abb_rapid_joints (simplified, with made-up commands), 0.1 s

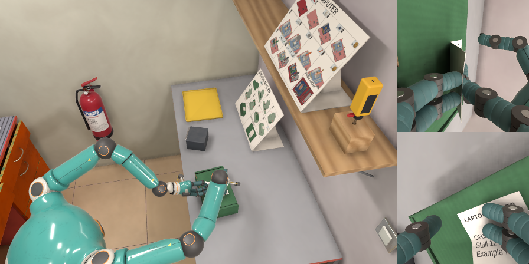R joints 112 63 -73 65 -83 64 -5, 739 -233 104, 42 26 -87, -74 -46 -50, 40, tips 0 -30 145, 12 27 146, -12 27 146. L joints 146 17 -122 85 28 -42 -55, 649 -200 124, 81 -46 -38, 32 -20 93, 0, tips 0 8 145, 12 -9 146, -12 -9 146. Torso joints 359. Base. Camera 87 -809 1404, 45 51 -73, 71 -70 -5
T_ROB_R: MoveAbsJ [112.0,63.0,-73.0,65.4,-83.3,63.5,-4.6], v10, fine, tool0;
T_ROB_R: g_MoveTo 40.0;
T_ROB_R: Set_thumb [0.0,-30.1,145.3];
T_ROB_R: Set_index [11.5,26.8,145.7];
T_ROB_R: Set_middle [-11.5,27.4,146.0];
T_ROB_L: MoveAbsJ [146.2,17.4,-122.2,85.3,28.0,-41.7,-55.1], v10, fine, tool0;
T_ROB_L: g_MoveTo 0.2;
T_ROB_L: Set_thumb [0.0,8.3,145.0];
T_ROB_L: Set_index [11.5,-8.6,146.0];
T_ROB_L: Set_middle [-11.5,-9.4,146.4];
Set_torso [359.2];
Set_base [0.0,0.0,0.0];

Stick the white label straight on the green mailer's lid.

T_ROB_R: MoveAbsJ [111.5,64.1,-73.4,68.9,-84.1,62.7,-2.0], v150, fine, tool0;
T_ROB_R: g_MoveTo 45.2;
T_ROB_R: Set_thumb [0.0,-30.0,145.2];
T_ROB_R: Set_index [11.5,32.7,147.7];
T_ROB_R: Set_middle [-11.5,31.4,147.0];
T_ROB_L: g_MoveTo 11.0;
T_ROB_L: Set_thumb [0.0,14.3,145.0];
T_ROB_L: Set_index [11.5,-15.6,146.0];
T_ROB_L: Set_middle [-11.5,-15.4,146.4];
